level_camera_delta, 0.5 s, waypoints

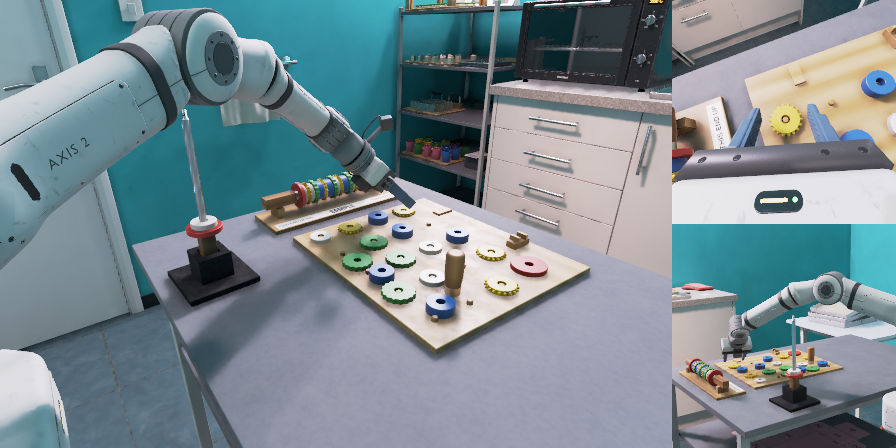R 129 338 868, 68 71 19, 27 1 -96, 61. Base. Camera 389, -2 42 91, 100 4 0

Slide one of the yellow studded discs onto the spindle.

R505524501500500500460 B500500500
